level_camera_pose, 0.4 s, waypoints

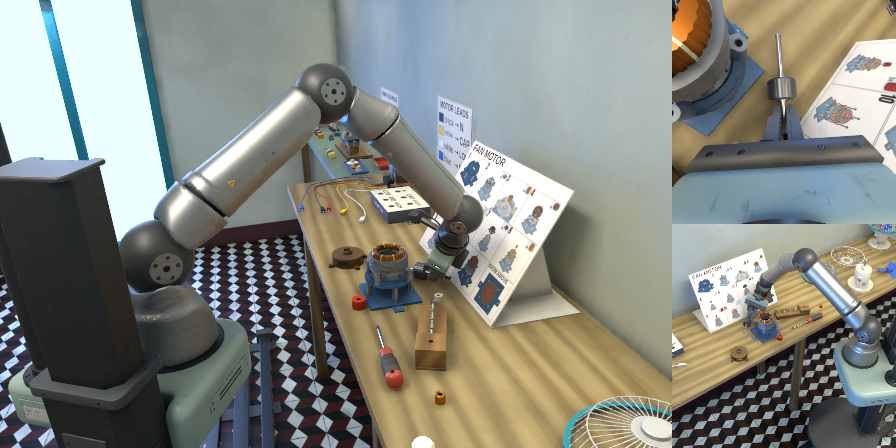R 186 587 1110, -16 84 52, 53 -37 76, 7. Base. Camera 610, -2 38 93, 100 7 0
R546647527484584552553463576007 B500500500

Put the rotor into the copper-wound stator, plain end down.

R545637527492588546554465577000
